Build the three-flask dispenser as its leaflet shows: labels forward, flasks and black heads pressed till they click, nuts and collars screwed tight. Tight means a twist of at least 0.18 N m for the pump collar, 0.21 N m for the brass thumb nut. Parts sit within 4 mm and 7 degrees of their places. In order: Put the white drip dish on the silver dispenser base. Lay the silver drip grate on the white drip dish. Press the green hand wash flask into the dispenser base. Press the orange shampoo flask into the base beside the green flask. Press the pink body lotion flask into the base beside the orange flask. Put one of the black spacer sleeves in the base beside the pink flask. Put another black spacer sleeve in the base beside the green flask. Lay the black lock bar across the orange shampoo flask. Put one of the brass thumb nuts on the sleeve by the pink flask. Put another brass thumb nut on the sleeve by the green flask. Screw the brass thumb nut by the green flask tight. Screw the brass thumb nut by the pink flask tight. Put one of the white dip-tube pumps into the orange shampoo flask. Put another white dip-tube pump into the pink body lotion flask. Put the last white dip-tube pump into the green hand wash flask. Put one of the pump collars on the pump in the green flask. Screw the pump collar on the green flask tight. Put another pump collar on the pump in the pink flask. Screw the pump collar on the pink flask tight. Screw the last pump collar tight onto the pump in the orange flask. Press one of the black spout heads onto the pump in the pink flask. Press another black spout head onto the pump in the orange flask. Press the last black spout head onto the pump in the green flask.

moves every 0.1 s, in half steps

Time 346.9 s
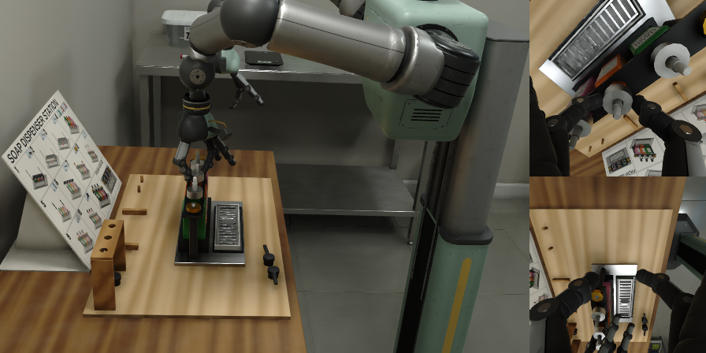C526 R477630620499600500599501514042t500469645i523601631m500529646r477603629e516537679 L470652560502600501429502430028t500524644i523407637m500478646r477409638e497550497

L502498498500606502500r500507504
L502498498500616502500
L500498498500614500500i500503502r500505503
L500498498500614500500i500503502r500506503e507472519
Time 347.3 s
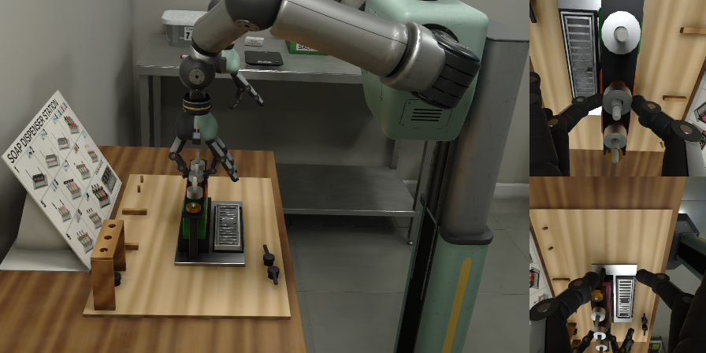C526 R477630620499600500599501514042t500469645i523601631m500529646r477603629e516537679 L470652560502600501400502508028t500523644i523412641m500478646r477416642e499544500

L500498498500616500500
L500498498500616502500
L500496498502590502500t500492498i500500499m500512497r500499500e510474518
L502494498500544500500t500501500i500499499m500501500r500497499
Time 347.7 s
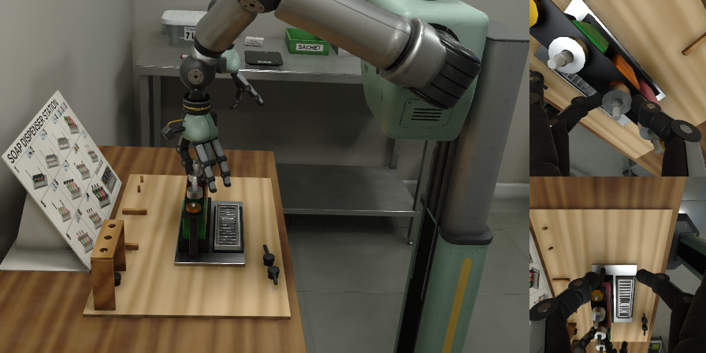C526 R477630620499600500599501514042t500469645i523601631m500529646r477603629e516537679 L470652560501600501431500573029t500524645i523414642m500477646r477418644e501537504

L502494498500484500500m500500499r500498499
L501496496502428500500t500501500m500500499
L503498496502394500500m500500499
L504498499500386500500t500501500
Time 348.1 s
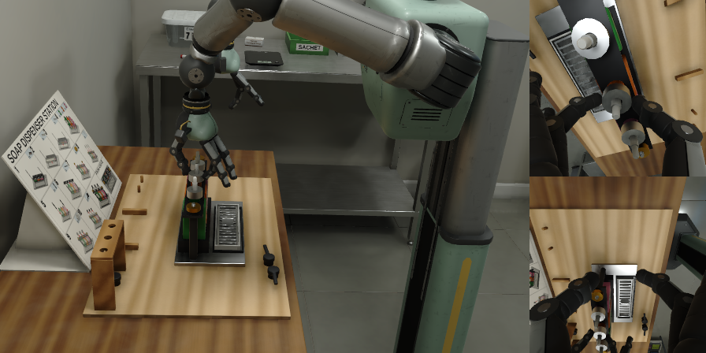C526 R477630620499600500599501514042t500469645i523601631m500529646r477603629e516537679 L470651560501600502403501525033t500525645i523413641m500475646r477417643e500540501

L504498499500382500500t500505500i500499500m500496500r500498499e489532490
L504500501500384500500t500507500i500492495m500494501r500490494
L504502499500384500500t500500501i500485489m500499501r500480486
L505504497500384500500t500491498i500489491m500511498r500485490
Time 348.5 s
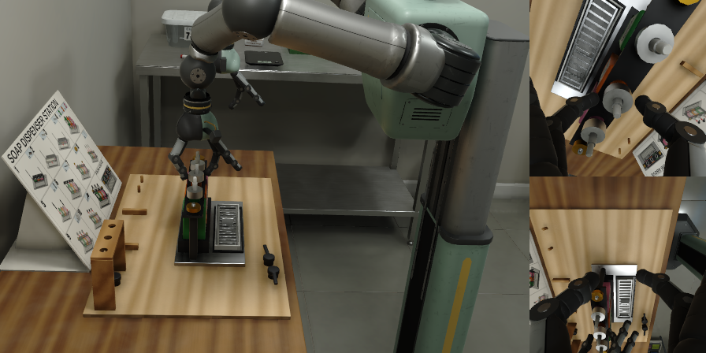C526 R477630620499600500599501514042t500469645i523601631m500529646r477603629e516537679 L470651560501600501419502442039t500528645i523403634m500472647r477403634e498547498

L503502496500410500500t500499500i500492493m500501500r500490492e494524497
L502500498500456500500t500498500m500501500
Lt500497499m500505499r500499499
Lt500490498i500500499m500516496r500502502
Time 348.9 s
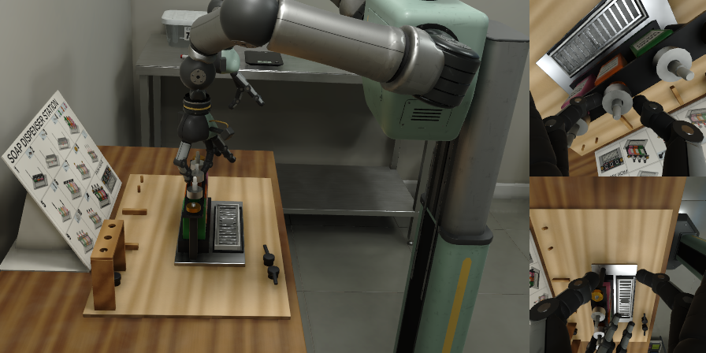C526 R477630620499600500599501514042t500469645i523601631m500529646r477603629e516537679 L470652560501600501440502420032t500525645i523400632m500476646r477399630e497550497

Lt500484495i500504503m500523492r500506505
Lt500484495i500506505m500522492r500506505
Lt500483495i500505504m500522492r500506505
L502498498500526500500i500503502r500506505
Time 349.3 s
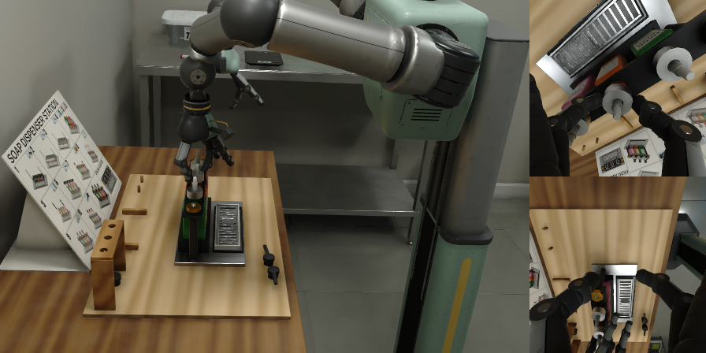C526 R477630620499600500599501514042t500469645i523601631m500529646r477603629e516537679 L470652560501600501438502422029t500524645i523408638m500477646r477405636e497550497

L502498498500572500500i500503502m500523492r500507505
L502498498500604500500
L502498498500616500500i500503502e508468517
L502498498500616500500r500503502
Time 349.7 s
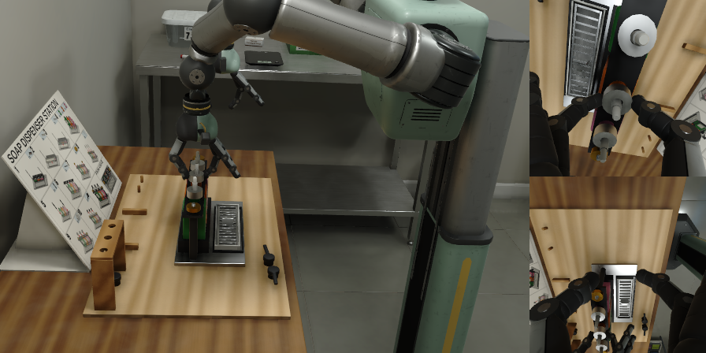C526 R477630620499600500599501514042t500469645i523601631m500529646r477603629e516537679 L470652560501600501401502487029t500523645i523411640m500477646r477411640e498545499

L502498498500616500500
L502498498500616500500
L502498498500616500500e511468522
L502496498502592500500t500492497m500512496
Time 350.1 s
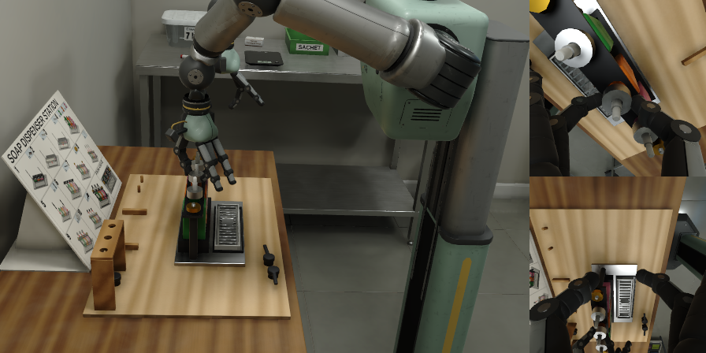C526 R477630620499600500599501514042t500469645i523601631m500529646r477603629e516537679 L470652560502600501424501565029t500523645i523413641m500477646r477413641e500539503

L502496498502544502500t500501500m500501500r500499500
L503494496500486500500m500499500
L503494496500432500500t500501500
L502498498500400500500
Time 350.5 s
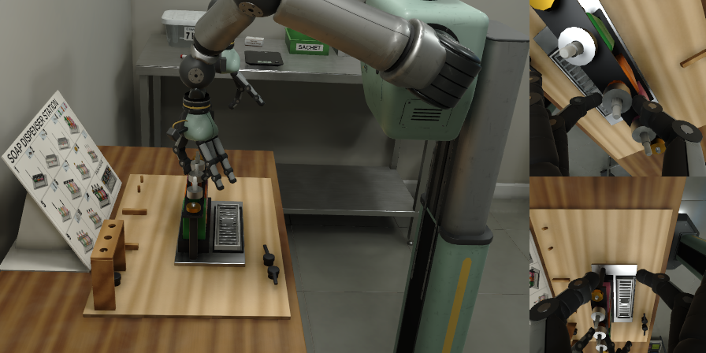C526 R477630620499600500599501514042t500469645i523601631m500529646r477603629e516537679 L470651560502600501412501547033t500525645i523413641m500475647r477413642e500539502

L502500498500390500500t500501500m500499500e490530486
L502498498500390500500t500505500i500499499m500496500r500497498
L504498499500388500500t500507500i500492494m500494500r500492494
L505502497500388500500t500499500i500485488m500501500r500484487
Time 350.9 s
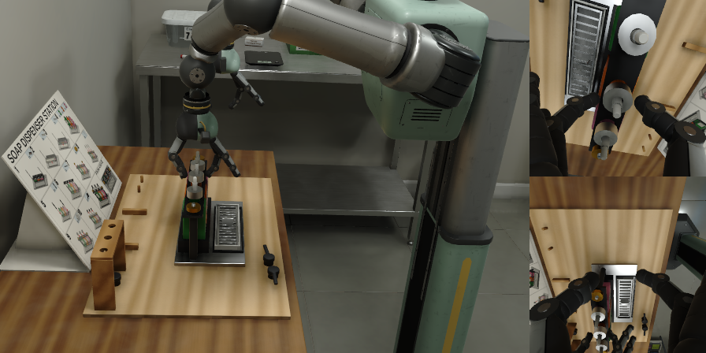C526 R477630620499600500599501514042t500469645i523601631m500529646r477603629e516537679 L470651560502600501406502467041t500530645i523409638m500471647r477411640e498545499

L503504496500390500500t500491498i500489491m500512497r500486489e491532491
L502502498500414500500t500499500i500492493m500501500r500488490
L502500498500458500500t500498500m500501500
Lt500496499i500498499m500506499r500495496
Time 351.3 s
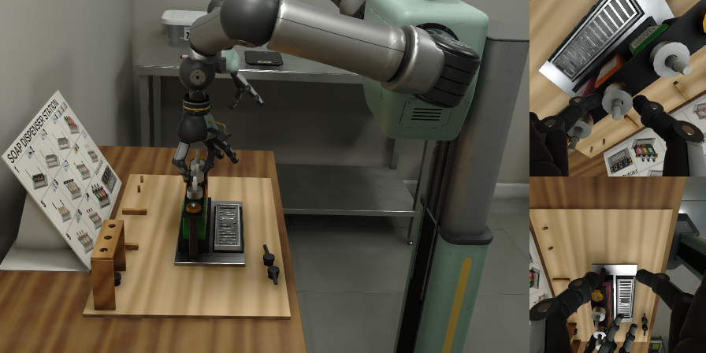C526 R477630620499600500599501514042t500469645i523601631m500529646r477603629e516537679 L470652560502600501433502426034t500526645i523398630m500475646r477402633e497550497

Lt500489497i500502502m500516495r500499499
L504498499500500500500t500484495i500506505m500524492r500503502
Li500506505r500506505
Lt500484495i500506505m500523492r500505504
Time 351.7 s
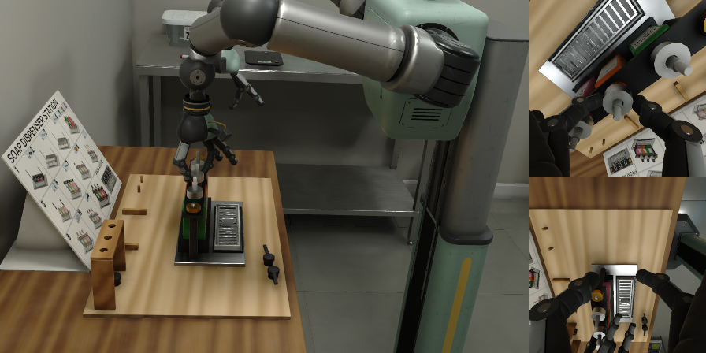C526 R477630620499600500599501514042t500469645i523601631m500529646r477603629e516537679 L470652560502600501433502426029t500524644i523403634m500478646r477407637e497550497

L502498498500524500500i500506505r500503502
L502498498500566500500i500507505r500503502
L502498498500594502500i500507504e506474513
L502498498502604502500i500506504r500503502
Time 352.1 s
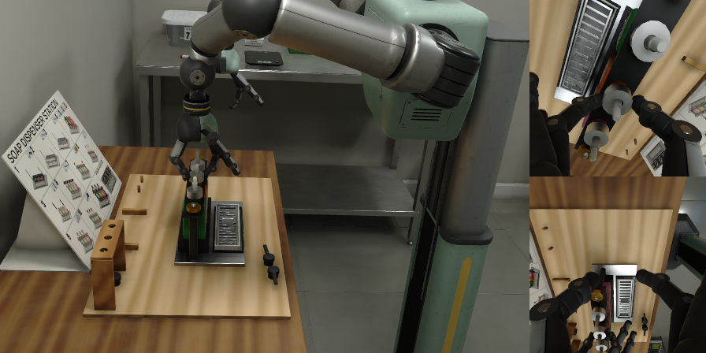C526 R477630620499600500599501514042t500469645i523601631m500529646r477603629e516537679 L470652560501600501405501468029t500524644i523412640m500478646r477410639e498547498

L502496498500606500500i500506504
L500496498500606500500i500506504
L500498498500606500500i500503501e509470521
L502498498500602502500
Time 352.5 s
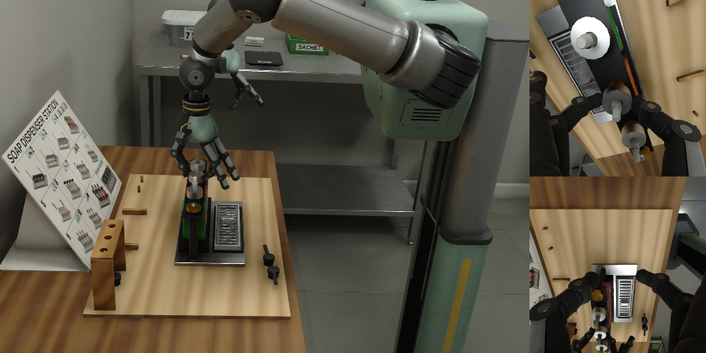C526 R477630620499600500599501514042t500469645i523601631m500529646r477603629e516537679 L470652560502600501411501545029t500523644i523417643m500477646r477412641e500541502

L502496498500582502500t500492498i500499499m500512497
L500494498500538500500t500501500i500499500m500501500
L500494498502486500500m500499500
L503496496502436500500t500501500
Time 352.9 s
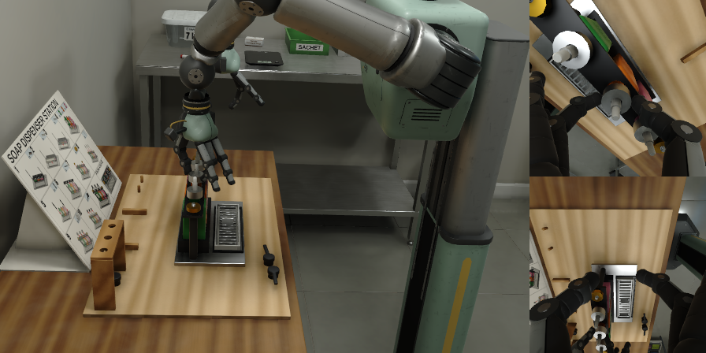C526 R477630620499600500599501514042t500469645i523601631m500529646r477603629e516537679 L470652560501600501417500556033t500525645i523416643m500474647r477412641e501538503

L505498497500406500500t500501500m500501499
L504498499500396500500t500501500m500500499e491526491
L504498499500394500500t500505500i500499499m500496500r500499499
L504500499500396500500t500507500i500490494m500494500r500492494
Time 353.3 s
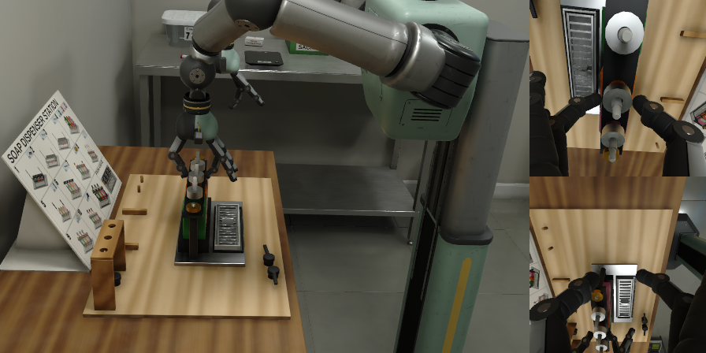C526 R477630620499600500599501514042t500469645i523601631m500529646r477603629e516537679 L470652560501600501401501483037t500528645i523415642m500473646r477412641e499544499

L502502498500396500500t500499500i500481486m500499500r500485488
L502502498500396500500t500492499i500486490m500511498r500489491e493528493
L504502499500418500500t500499500i500491492m500501500r500492493
L502500498500460500500t500498500m500501500
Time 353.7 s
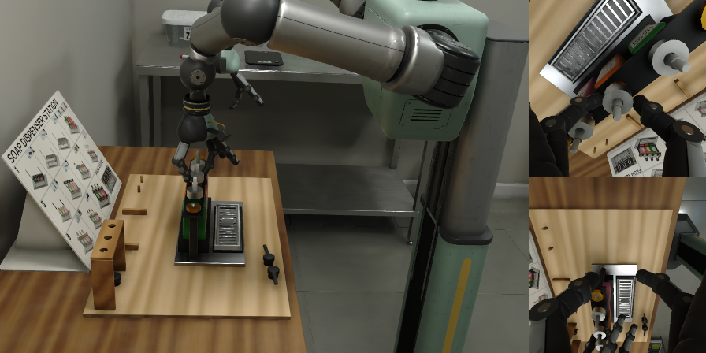C526 R477630620499600500599501514042t500469645i523601631m500529646r477603629e516537679 L470652560501600501432502427034t500526645i523399631m500475646r477399630e497550497

Lt500496499i500498498m500505499r500498499
Lt500490497i500504504m500515496r500502502
Lt500484495i500506505m500523492r500506505
Li500506505m500522492r500506505
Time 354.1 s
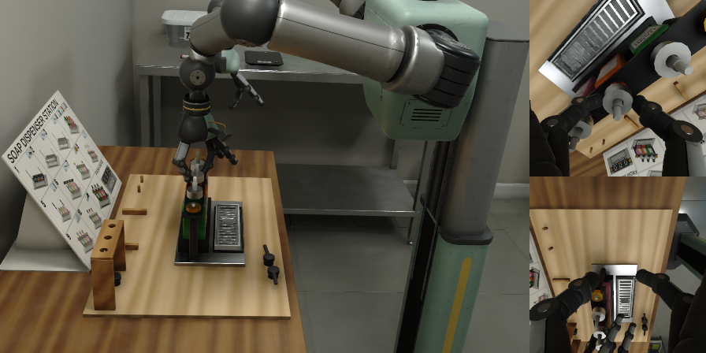C526 R477630620499600500599501514042t500469645i523601631m500529646r477603629e516537679 L470652560502600501433502426029t500524644i523402633m500478646r477401632e497550497

Lt500484495i500506505m500522492r500506505
L503498496500524500500i500506505r500506505
L502498498500564500500i500507505r500507505
L502498498500594500500m500523492r500507505
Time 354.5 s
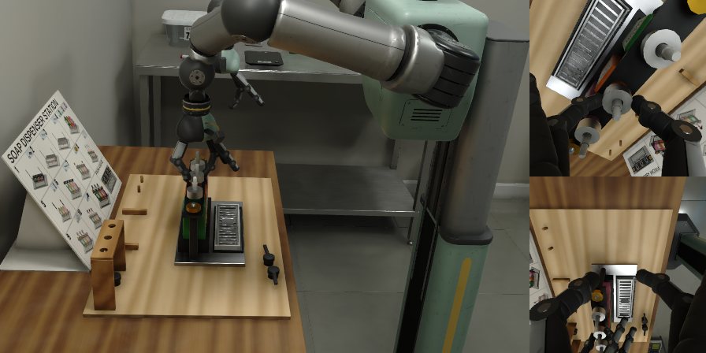C526 R477630620499600500599501514042t500469645i523601631m500529646r477603629e516537679 L470652560502600501413502450028t500523644i523410639m500478646r477409638e497549498

L502498498500604500500e506472515
L502498498502604500500i500503502r500505503
L502498498502604502500
L502498498500604502500
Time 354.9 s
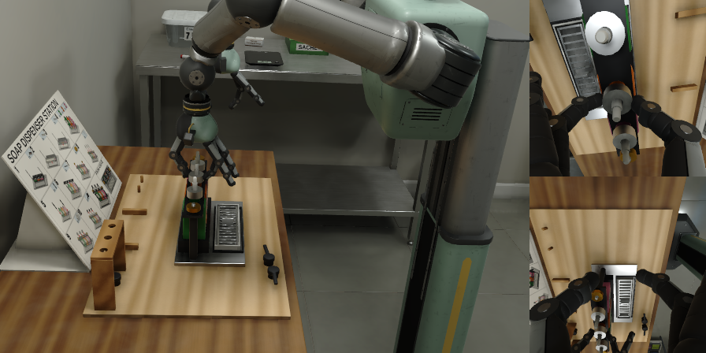C526 R477630620499600500599501514042t500469645i523601631m500529646r477603629e516537679 L470652560501600501404501527028t500523644i523413641m500477646r477414642e499543500

L500498498500604500500m500523491r500502501e511470524
L500496498500580500500t500492498m500512497r500501500
L500494498500540502500t500501500i500499500m500501500r500499500
L501494496500486500500m500500499
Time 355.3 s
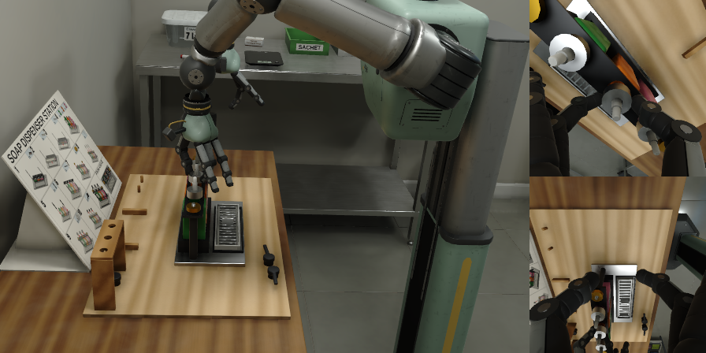C526 R477630620499600500599501514042t500469645i523601631m500529646r477603629e516537679 L470652560501600501425501566031t500524645i523412641m500476647r477414642e501538504

L503496496502436500500t500501500m500500499
L503498496502406500500t500501500
L504498499500396500500t500501500i500498499m500501500r500499499
L504498499500396500500t500505500i500497498m500496500r500497498e491528493
